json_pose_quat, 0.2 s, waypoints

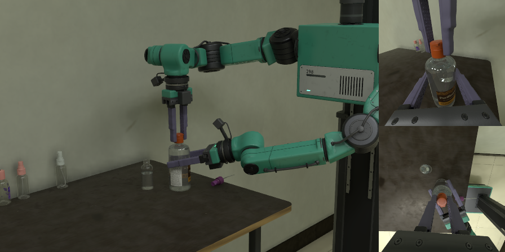R 433 -310 157, -1 0 -100, -100 5 1, 26. L 439 -320 84, 49 -84 -24, -86 -51 0, 60. Camera 1397 722 523, -68 -70 -23, -71 70 -2
{"right": {"position": [0.433, -0.310, 0.157], "rotation": [0.002, 0.691, -0.723, -0.002], "gripper": 0.026}, "left": {"position": [0.439, -0.320, 0.084], "rotation": [0.306, 0.684, -0.392, 0.534], "gripper": 0.060}}

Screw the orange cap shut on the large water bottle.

{"right": {"position": [0.433, -0.310, 0.155], "rotation": [0.001, 0.688, -0.726, -0.003], "gripper": 0.019}, "left": {"position": [0.440, -0.321, 0.084], "rotation": [0.306, 0.682, -0.391, 0.537], "gripper": 0.080}}
